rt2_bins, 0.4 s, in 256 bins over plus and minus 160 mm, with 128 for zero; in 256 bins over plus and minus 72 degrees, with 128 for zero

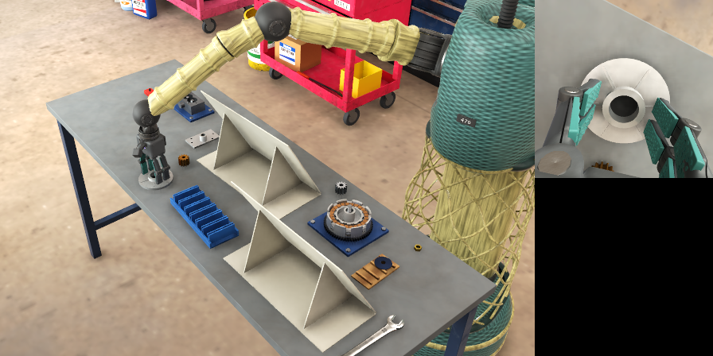R 775 -795 29, 0 1 -100, -10 -99 -1, 66. Camera 1828 531 1301, -61 -49 -62, -62 78 -1

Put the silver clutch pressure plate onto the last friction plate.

0 128 128 128 128 128 128 166
